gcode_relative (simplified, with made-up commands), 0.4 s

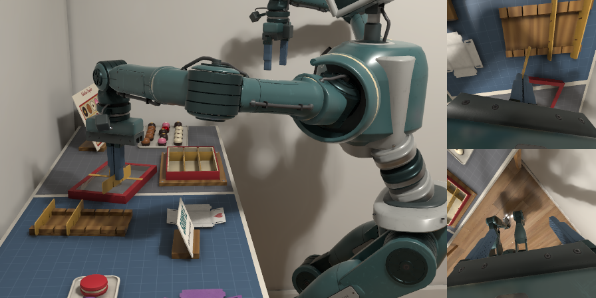R 352 -222 249, 0 0 -100, 0 -100 0, 110. L 447 417 83, 0 0 -100, 98 19 0, 1. Base. Camera -235 1248 467, 44 -85 -30, -89 -46 2

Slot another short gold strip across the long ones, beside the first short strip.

T2 G91 G1 X2.0 Y-70.3 Z0.8 A0.2 B0.5 C-15.7 S0.1
